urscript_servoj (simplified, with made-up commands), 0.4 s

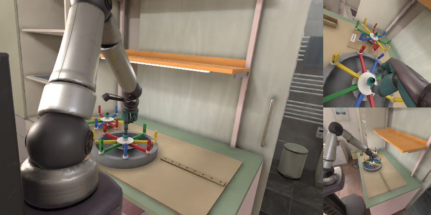R joints -31 35 -16 104 77 21 -89, 550 222 125, 1 1 -100, 77 64 1, 17, tips 15 24 125, 15 70 126, 7 43 74, -10 40 66, -22 40 59. Torso joints 725. Base. Camera -179 -339 483, 86 45 -26, 48 -87 8
servoj([-0.5326, 0.6088, -0.2730, 1.8140, 1.3506, 0.3689, -1.5542])
rq_move(209)
set_thumb([0.015, 0.024, 0.125])
set_index([0.015, 0.070, 0.126])
set_middle([0.007, 0.043, 0.074])
set_ring([-0.010, 0.040, 0.066])
set_little([-0.022, 0.040, 0.059])
set_torso([0.725])
set_base([0.000, 0.000, 0.0000])

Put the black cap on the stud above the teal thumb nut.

servoj([-0.6408, 0.5247, -0.4572, 1.8730, 1.0269, 0.4874, -1.2689])
rq_move(208)
set_index([0.015, 0.069, 0.126])
set_middle([0.006, 0.044, 0.073])
set_little([-0.021, 0.039, 0.060])
set_base([0.000, 0.000, -0.0001])
